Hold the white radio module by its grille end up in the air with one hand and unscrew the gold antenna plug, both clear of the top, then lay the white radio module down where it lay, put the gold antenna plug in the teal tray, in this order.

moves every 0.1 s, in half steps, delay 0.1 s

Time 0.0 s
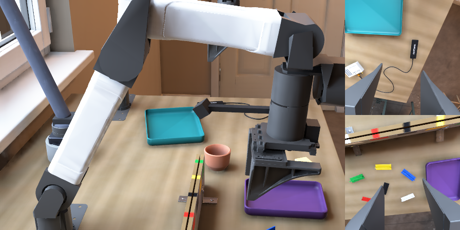C524 R530611423498600501509499600075 L524598565499600499509501600075

hold
L504502494499504498500
L514506485497508497500
L522512473496514495500
L531518461496522495500
L538520452495528491500
L546524443494532489500
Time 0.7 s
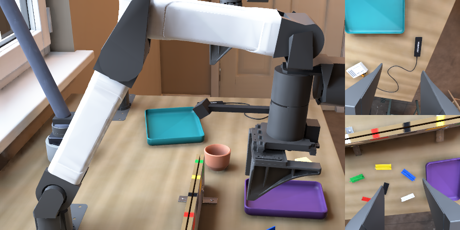C524 R530611423498600501509499600075 L527601560501600497519502598075

L546524439494534489500
L545524437494536489500
L544524438492536490500
L542526438492536490500
L541526436492536490500
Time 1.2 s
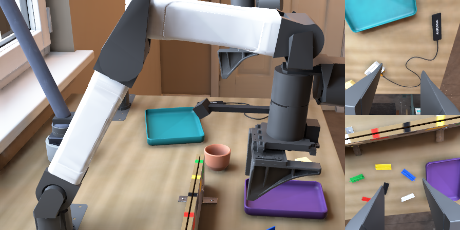C524 R530611423498600501509499600075 L537606547508599492545504589075

L541524436492536490500
L543526436492536490500
L543528436494536489500
L540532435494536489500
L540538435492536490500
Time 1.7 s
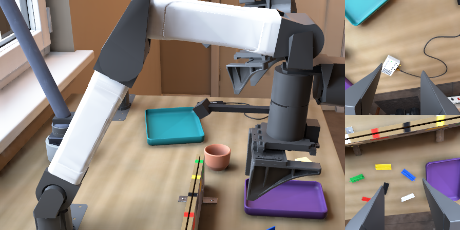C524 R530611423498600501509499600075 L546613534512598485569502573075

L538540440493532492500
L534542445495528491500
L526536455495524493500
L518528466496518495500
L511518477
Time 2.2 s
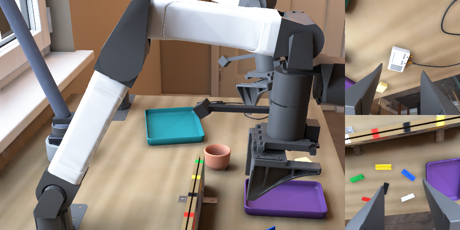C524 R530611423498600501509499600075 L552621523514597479583500555075

L507510485497506499500
hold
L505506490
hold
L504506488500502500500
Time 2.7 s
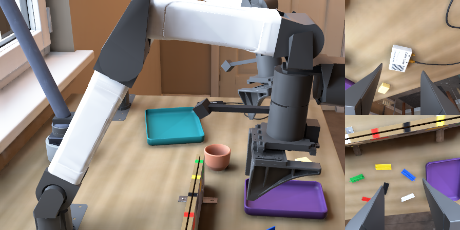C524 R530611423498600501509499600075 L553622522514597478584500554075

L503508486503502501500
L503512480505502502500
L508518474506502504494
L511526466506502504500
L511536466506500504497
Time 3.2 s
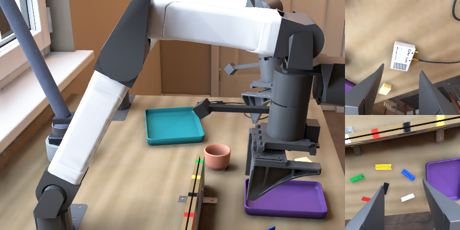C524 R530611423498600501509499600075 L555625517513597480585499552069

L509546471506500504500
L505554479
L503550486
L505540490
L502534495
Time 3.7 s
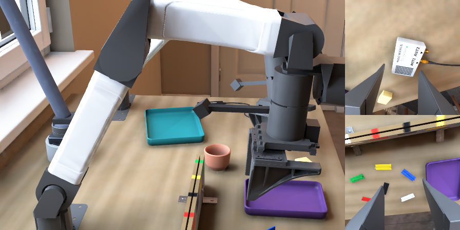C524 R530611423498600501509499600075 L557633512512597481586500552066

L499532498
L496528499
L496522499
hold
hold
L496518501504500501460
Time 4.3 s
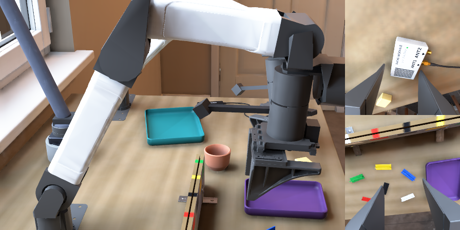C524 R530611423498600501509499600075 L557635511512598481586500552066

L496518501504500501460
L496518501503498501460
L496518499503498503490
L496512499503500501490
R502500499 L497492499500500500490
R503500501 L499470498497500499500
R504498505501500497500 L499452496499502496500
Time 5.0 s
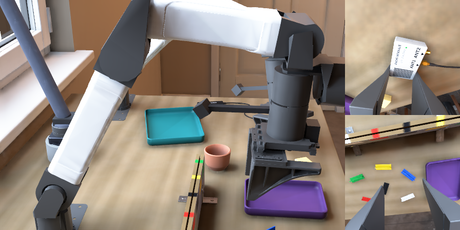C524 R530611423498600501509499600075 L557635512512598482586499552044

R506496511503500497500 L501438491498506494500
R508492523507500495500 L501434496499512490500
R511488536508498493500 L495438498497520486500
R515484554511498490500 L489446498498528482500
R517480566515496488500 L485456499499534479500
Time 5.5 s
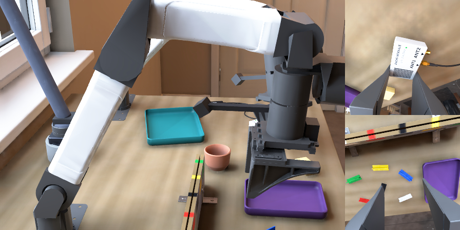C524 R530611428499600505508495600075 L556627512513597481590496544044

R517478572517496488500 L484464502498536477500
R515478571517498488500 L482470504498534477500
R514482574516498490500 L480472505500534477500
R513486572516496492500 L482474504500536477500
R513490572517496494500 L482476502499536475500
